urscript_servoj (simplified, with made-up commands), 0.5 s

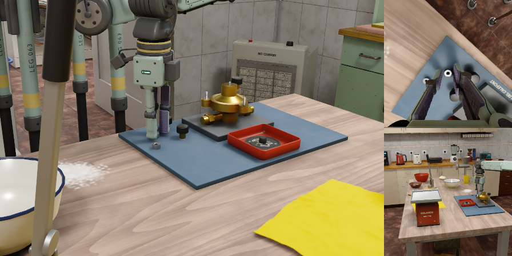R joints -46 105 87 119 75 85 74, 634 -109 32, 0 0 -100, -55 84 0, 24. Torso joints 501. Camera 1341 -631 371, -70 61 -36, 65 76 2
servoj([-0.7976, 1.8357, 1.5189, 2.0693, 1.3164, 1.4914, 1.2935])
rq_move(204)
set_torso([0.501])

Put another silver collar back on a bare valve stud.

servoj([-0.7975, 1.8338, 1.5226, 2.0706, 1.3203, 1.4886, 1.2925])
rq_move(234)
